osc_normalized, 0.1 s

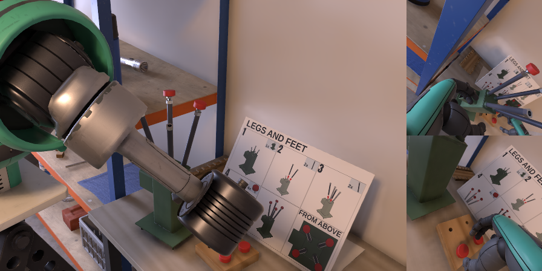R 446 -179 95, 0 0 -100, 93 36 0, 43, tips 15 18 125, 24 76 126, 6 76 126, -10 40 66, -21 39 60. L 393 160 300, 13 -94 -33, -79 -30 54, 44, tips 14 -17 124, 24 -76 125, 6 -76 125, -10 -40 66, -22 -39 59. Base. Camera -284 -741 897, 66 58 -48, 66 -75 1

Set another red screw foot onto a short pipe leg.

[0.000, -0.003, -0.003, 0.000, 0.000, 0.000, 0.10, 0.000, 0.000, 0.000, 0.000, 0.000, 0.000, 0.000, 0.000, 0.000, 0.000, 0.000, 0.000, 0.000, 0.000, 0.000, 0.000, 0.000, 0.000, 0.000, 0.000, 0.000, 0.09, 0.000, 0.000, 0.000, 0.000, 0.000, 0.000, 0.000, 0.000, 0.000, 0.000, 0.000, 0.000, 0.000, 0.000, 0.000, 0.000, 0.000, 0.000]
